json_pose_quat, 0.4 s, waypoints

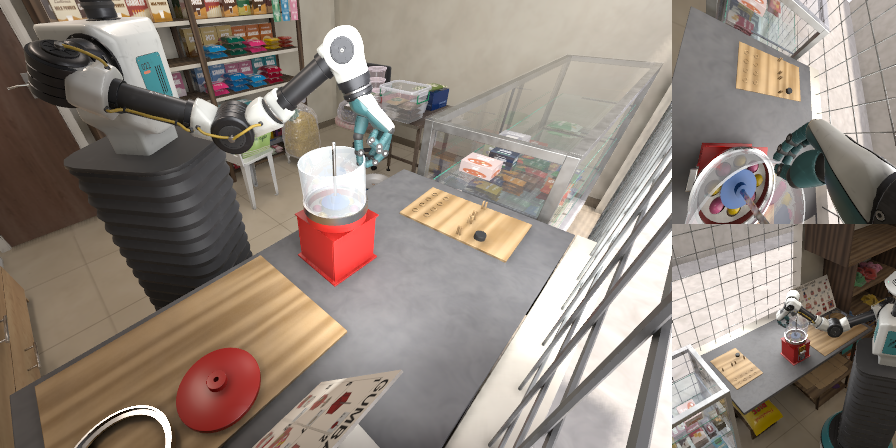R 610 -111 280, -23 -27 -93, 91 29 -31, 0, tips 15 41 124, 24 55 126, 6 55 124, -10 43 56, -22 42 51. Base. Camera 664 -738 584, -15 78 -61, 99 17 -3
{"arm": {"position": [0.610, -0.111, 0.280], "rotation": [0.015, -0.569, -0.803, 0.180], "gripper": 0.000, "thumb": [0.015, 0.041, 0.124], "index": [0.024, 0.055, 0.126], "middle": [0.006, 0.055, 0.124], "ring": [-0.010, 0.043, 0.056], "little": [-0.022, 0.042, 0.051]}, "base": [0.000, 0.000, 0.000]}

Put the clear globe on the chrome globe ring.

{"arm": {"position": [0.616, -0.109, 0.273], "rotation": [0.026, -0.565, -0.801, 0.197], "thumb": [0.015, 0.054, 0.119], "index": [0.022, 0.047, 0.123], "middle": [0.006, 0.048, 0.121], "ring": [-0.010, 0.042, 0.056]}}
